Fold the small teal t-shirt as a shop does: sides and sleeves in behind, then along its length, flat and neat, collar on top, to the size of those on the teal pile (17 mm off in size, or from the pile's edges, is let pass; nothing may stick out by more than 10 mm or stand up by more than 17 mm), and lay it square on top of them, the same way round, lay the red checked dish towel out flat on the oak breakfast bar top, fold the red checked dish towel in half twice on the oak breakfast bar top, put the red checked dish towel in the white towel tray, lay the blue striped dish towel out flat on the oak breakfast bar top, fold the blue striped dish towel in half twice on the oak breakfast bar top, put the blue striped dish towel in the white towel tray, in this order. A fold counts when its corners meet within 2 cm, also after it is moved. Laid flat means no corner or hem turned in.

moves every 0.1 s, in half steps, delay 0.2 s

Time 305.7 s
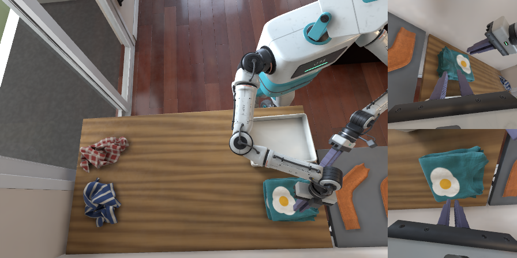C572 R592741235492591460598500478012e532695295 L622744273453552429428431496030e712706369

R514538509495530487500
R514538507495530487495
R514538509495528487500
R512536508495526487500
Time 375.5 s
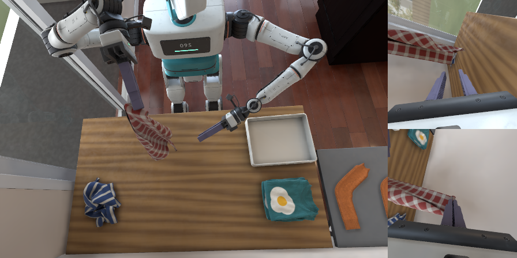C572 R456622302530538412512407464002e375640372 L490726309414530459506586551040e602679381

R500500500500482500500 L498502498525504511500
R500498500498482500500 L495502497525506511500
R500500498500482500500 L497502497523506513500
R500500498500482500500 L497502497523504513500
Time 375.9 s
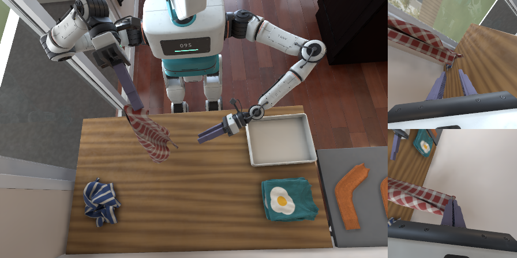C572 R456622302541537417517407466002e371645371 L489726308410529468501575566040e600678377

R500500500500482500500e486514501 L499502496523504511497
R500500500500482500500 L497502497523506511500
R500500500500482500500 L497502497523506511500
R502500500500482500500 L497504497525504513500
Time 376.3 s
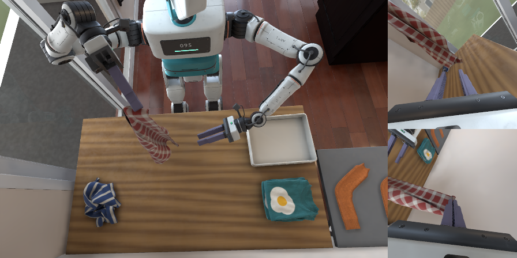C572 R456622301551537423520407469002e369648371 L489726307406525476497563577040e597678375

R500500500500482500500 L498502498525504513500
R500500500500482500500 L498502498523506511500
R500500500500482500500 L497502497523506511500
R500500500498482500500 L495502497523504513500
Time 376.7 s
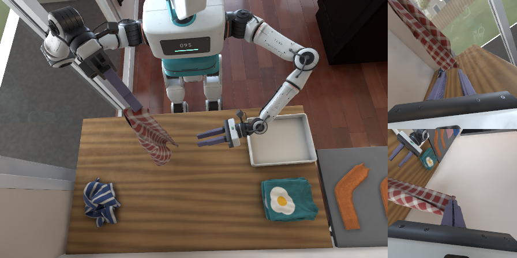C572 R456622301561538431525407472002e367651370 L488727307403520484495547588037e594679371

R500500500498482500500 L497502497523504513500
R500500500500482500500 L497502497523506511500
R502500498500482500500 L497502497525506511500
R502500498500482500500 L497504497525504513500
